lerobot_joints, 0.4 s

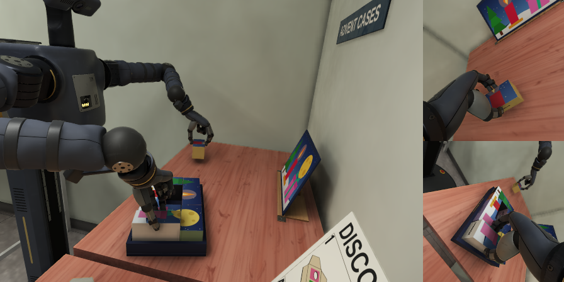R joints 69 79 -78 105 119 -62 -91, 455 -323 80, 28 3 -96, -16 99 -1, 46, tips 14 15 124, 24 75 125, 6 76 125, -10 43 56, -22 41 51. L joints 94 60 -108 131 44 -73 88, 473 221 82, 0 0 -100, -99 -12 0, 46, tips 15 -15 125, 24 -76 126, 7 -76 125, -10 -40 59, -21 -39 54. Torso joints 696. Base. Camera 600 -798 418, -7 95 -31, 99 10 7
{"right_j1.pos": 69.0, "right_j2.pos": 79.5, "right_j3.pos": -77.6, "right_j4.pos": 105.1, "right_j5.pos": 119.3, "right_j6.pos": -61.9, "right_j7.pos": -90.5, "right_grip.pos": 47, "right_thumb_x.pos": 14.3, "right_thumb_y.pos": 14.8, "right_thumb_z.pos": 124.2, "right_index_x.pos": 23.9, "right_index_y.pos": 75.2, "right_index_z.pos": 125.4, "right_middle_x.pos": 6.3, "right_middle_y.pos": 75.6, "right_middle_z.pos": 125.5, "right_ring_x.pos": -9.9, "right_ring_y.pos": 43.3, "right_ring_z.pos": 55.8, "right_little_x.pos": -21.8, "right_little_y.pos": 41.4, "right_little_z.pos": 50.7, "left_j1.pos": 94.1, "left_j2.pos": 60.4, "left_j3.pos": -107.6, "left_j4.pos": 131.0, "left_j5.pos": 44.2, "left_j6.pos": -73.4, "left_j7.pos": 87.7, "left_grip.pos": 48, "left_thumb_x.pos": 15.2, "left_thumb_y.pos": -15.1, "left_thumb_z.pos": 124.6, "left_index_x.pos": 24.0, "left_index_y.pos": -75.7, "left_index_z.pos": 125.5, "left_middle_x.pos": 6.5, "left_middle_y.pos": -75.9, "left_middle_z.pos": 125.3, "left_ring_x.pos": -9.5, "left_ring_y.pos": -39.7, "left_ring_z.pos": 59.2, "left_little_x.pos": -21.1, "left_little_y.pos": -39.4, "left_little_z.pos": 53.6, "t1.pos": 696.4, "forward.pos": 0.0, "left.pos": 0.0, "turn_left.pos": 0.0}

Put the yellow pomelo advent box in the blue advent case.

{"right_j1.pos": 72.0, "right_j2.pos": 79.5, "right_j3.pos": -81.2, "right_j4.pos": 105.1, "right_j5.pos": 119.7, "right_j6.pos": -61.3, "right_j7.pos": -90.9, "right_grip.pos": 32, "right_thumb_x.pos": 15.3, "right_thumb_y.pos": 26.8, "right_thumb_z.pos": 123.2, "right_index_x.pos": 22.9, "right_index_y.pos": 69.5, "right_index_z.pos": 125.1, "right_middle_x.pos": 5.6, "right_middle_y.pos": 69.5, "right_middle_z.pos": 124.3, "right_ring_x.pos": -10.2, "right_ring_y.pos": 42.7, "right_ring_z.pos": 56.0, "right_little_x.pos": -21.1, "right_little_y.pos": 40.6, "right_little_z.pos": 51.4, "left_j1.pos": 101.8, "left_j2.pos": 61.1, "left_j3.pos": -106.0, "left_j4.pos": 132.0, "left_j5.pos": 53.2, "left_j6.pos": -76.0, "left_j7.pos": 84.4, "left_grip.pos": 32, "left_thumb_x.pos": 16.1, "left_thumb_y.pos": -26.9, "left_thumb_z.pos": 123.4, "left_index_x.pos": 23.4, "left_index_y.pos": -69.3, "left_index_z.pos": 124.6, "left_middle_x.pos": 6.3, "left_middle_y.pos": -70.2, "left_middle_z.pos": 124.1, "left_ring_x.pos": -10.5, "left_ring_y.pos": -41.5, "left_ring_z.pos": 56.5, "left_little_x.pos": -21.0, "left_little_y.pos": -40.2, "left_little_z.pos": 52.2, "t1.pos": 696.3, "forward.pos": 0.0, "left.pos": 0.0, "turn_left.pos": 0.0}
